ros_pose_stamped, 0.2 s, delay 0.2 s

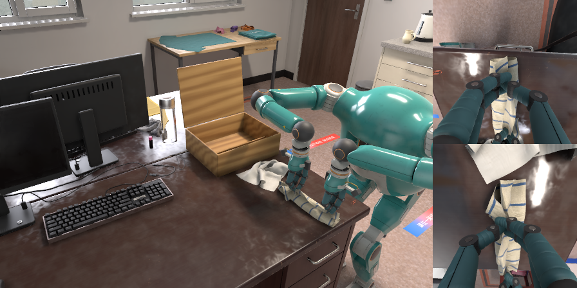R 470 -48 53, -1 0 -100, -100 -10 0, 0, tips 0 -6 144, 12 -8 142, -12 5 146. L 456 103 53, 1 -1 -100, 100 0 1, 0, tips 0 0 142, 12 3 143, -12 1 145. Base. Camera 1255 599 810, -48 -72 -51, -83 55 1
right_pose: {position: {x: 0.4704, y: -0.0480, z: 0.0530}, orientation: {x: 0.741, y: -0.671, z: -0.003, w: 0.001}}
right_gripper: {position: 0.0000}
right_thumb: {thumb_x: 0.0000, thumb_y: -0.0056, thumb_z: 0.1443}
right_index: {index_x: 0.0115, index_y: -0.0082, index_z: 0.1416}
right_middle: {middle_x: -0.0115, middle_y: 0.0047, middle_z: 0.1462}
left_pose: {position: {x: 0.4558, y: 0.1034, z: 0.0530}, orientation: {x: 0.707, y: 0.707, z: 0.000, w: 0.005}}
left_gripper: {position: 0.0000}
left_thumb: {thumb_x: 0.0000, thumb_y: -0.0001, thumb_z: 0.1422}
left_index: {index_x: 0.0115, index_y: 0.0032, index_z: 0.1434}
left_middle: {middle_x: -0.0115, middle_y: 0.0014, middle_z: 0.1449}
base: {forward: 0.0000, left: 0.0000, turn_left: 0.000}

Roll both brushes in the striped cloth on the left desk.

right_pose: {position: {x: 0.4660, y: -0.0506, z: 0.0522}, orientation: {x: 0.735, y: -0.678, z: 0.000, w: 0.002}}
right_thumb: {thumb_x: 0.0000, thumb_y: 0.0203, thumb_z: 0.1276}
right_index: {index_x: 0.0115, index_y: -0.0189, index_z: 0.1343}
right_middle: {middle_x: -0.0115, middle_y: -0.0178, middle_z: 0.1341}
left_pose: {position: {x: 0.4516, y: 0.1060, z: 0.0513}, orientation: {x: 0.705, y: 0.709, z: 0.002, w: 0.001}}
left_thumb: {thumb_x: 0.0000, thumb_y: -0.0202, thumb_z: 0.1280}
left_index: {index_x: 0.0115, index_y: 0.0186, index_z: 0.1344}
left_middle: {middle_x: -0.0115, middle_y: 0.0197, middle_z: 0.1338}
